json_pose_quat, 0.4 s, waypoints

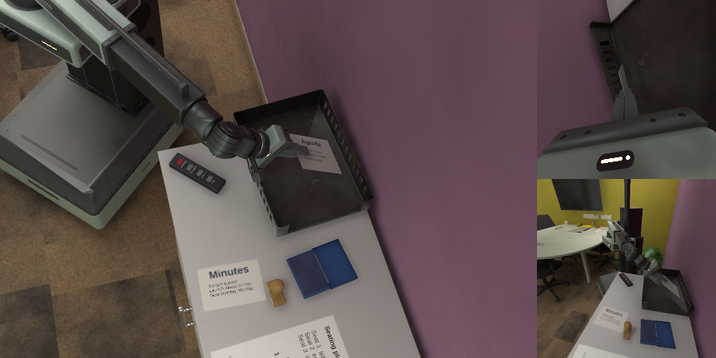R 57 853 87, -61 50 -61, 48 -39 -79, 0. Camera 885 1169 1579, -42 -20 -88, -53 85 6
{"arm": {"position": [0.057, 0.853, 0.087], "rotation": [0.396, -0.811, -0.388, 0.189], "gripper": 0.000}}

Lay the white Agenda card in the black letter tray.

{"arm": {"position": [0.054, 0.855, 0.085], "rotation": [0.390, -0.813, -0.390, 0.185]}}
